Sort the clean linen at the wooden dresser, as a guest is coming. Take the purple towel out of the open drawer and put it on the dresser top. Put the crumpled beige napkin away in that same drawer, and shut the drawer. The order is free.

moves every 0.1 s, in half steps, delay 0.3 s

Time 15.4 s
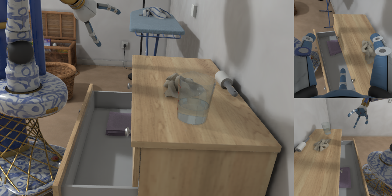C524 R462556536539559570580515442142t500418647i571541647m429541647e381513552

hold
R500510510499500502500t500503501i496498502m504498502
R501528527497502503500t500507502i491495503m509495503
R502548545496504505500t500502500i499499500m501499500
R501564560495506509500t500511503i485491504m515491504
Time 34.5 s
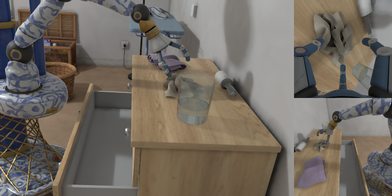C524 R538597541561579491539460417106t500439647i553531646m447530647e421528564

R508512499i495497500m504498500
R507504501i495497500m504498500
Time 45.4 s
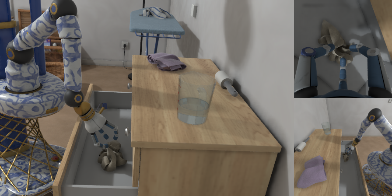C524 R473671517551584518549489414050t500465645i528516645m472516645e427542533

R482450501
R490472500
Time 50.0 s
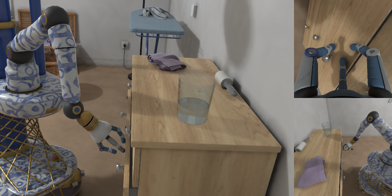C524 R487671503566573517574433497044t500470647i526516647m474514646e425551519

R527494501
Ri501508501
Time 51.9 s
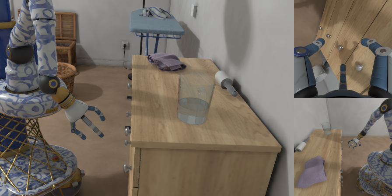C524 R461652502560579515580439498107t500438647i553531647m447531647e408530527

hold
Rt500498500
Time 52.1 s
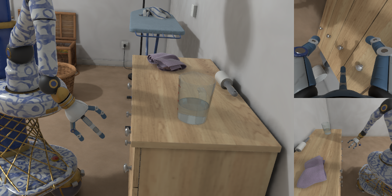C524 R461652502560579515580440498132t500426647i564537647m436537647e408530527

hold
hold
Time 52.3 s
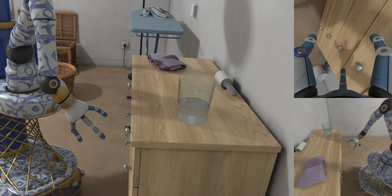C524 R461652502560579515580440498142t500420647i570540646m430541647e408530527

hold
hold
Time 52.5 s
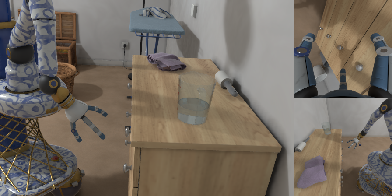C524 R461652502560579515580440498142t500418646i571541646m429541646e408530527

hold
hold
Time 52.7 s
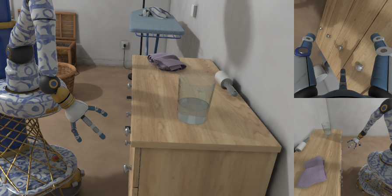C524 R461652502560579515580440498142t500418647i571541646m429541646e408530527

hold
hold
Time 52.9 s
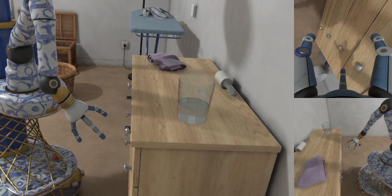C524 R461652502560579515580440498142t500418647i571541646m429541646e408530527

hold
hold
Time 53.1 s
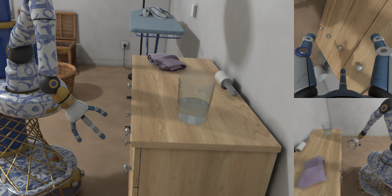C524 R461652502560579515580440498142t500418647i571541646m429541646e408530527

hold
hold
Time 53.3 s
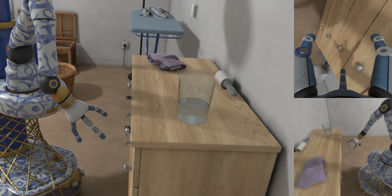C524 R461652502560579515580440498142t500418647i571541646m429541646e408530527

done
